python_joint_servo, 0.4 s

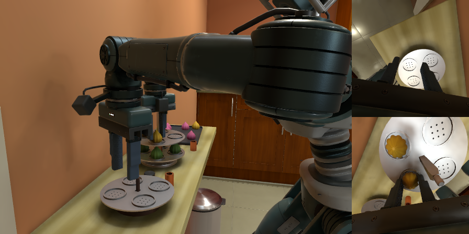R joints 100 5 -99 83 -79 84 -63, 441 52 964, -1 0 -100, -65 -76 1, 32. L joints 107 75 -102 112 -85 91 -87, 401 357 985, 2 -1 -100, 83 -56 2, 46. Torso joints 378. Base. Camera 188 800 1188, 24 -95 -21, -97 -25 1
right.servo_j([1.739, 0.079, -1.720, 1.446, -1.376, 1.463, -1.095])
right.gripper.move(0.032)
left.servo_j([1.868, 1.307, -1.781, 1.962, -1.477, 1.594, -1.516])
left.gripper.move(0.046)
torso.move(0.378)
base.move(0.000, 0.000, 0.000)

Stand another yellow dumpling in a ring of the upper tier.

right.gripper.move(0.045)
